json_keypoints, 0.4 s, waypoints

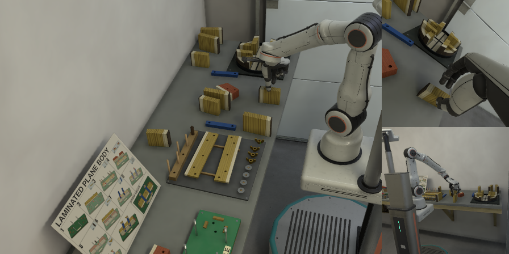R 412 -301 969, 0 0 -100, 2 -100 0, 35, tips 21 39 176, 34 95 178, 9 95 178, -14 57 94, -31 55 85. Base. Camera 147 1249 2164, 30 -67 -68, -94 -32 -9
{"arm": {"points": [412.2, -301.6, 1089.5, 411.2, -273.7, 969.6, 412.5, -328.7, 969.4], "thumb": [20.6, 38.5, 176.1], "index": [34.1, 94.7, 177.9], "middle": [8.8, 94.8, 177.6], "ring": [-13.8, 56.7, 94.2], "little": [-30.6, 55.2, 84.5]}, "base": [0.0, 0.0, 0.000]}

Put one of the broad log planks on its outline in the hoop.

{"arm": {"points": [410.9, -301.6, 1067.0, 410.1, -273.9, 947.1, 411.3, -328.6, 946.9], "thumb": [20.8, 38.3, 176.1], "middle": [8.7, 94.3, 177.5], "ring": [-13.9, 56.7, 94.2], "little": [-30.3, 55.2, 84.6]}}
